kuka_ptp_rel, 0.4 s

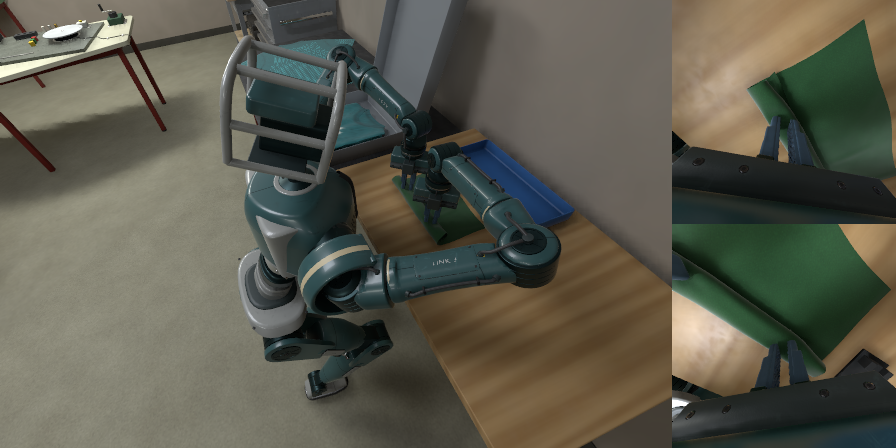R joints 110 26 -98 113 107 -85 37, 366 -56 36, 0 -2 -100, 74 -67 1, 12. L joints 123 30 -113 115 -65 75 -57, 374 90 35, -1 0 -100, 73 -68 -1, 12. Torso joints 245. Base. Camera -44 -518 710, 18 62 -76, 93 -36 -7

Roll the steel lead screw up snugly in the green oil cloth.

R: PTP_REL {A1 0.79, A2 -0.73, A3 -0.76, A4 -5.24, A5 0.87, A6 -0.74, A7 -4.62}
R: GRIP(12.0)
L: PTP_REL {A1 -1.04, A2 -1.23, A3 0.62, A4 -5.60, A5 0.52, A6 1.93, A7 -3.72}
L: GRIP(12.0)
SET_torso({t1 -1.1})
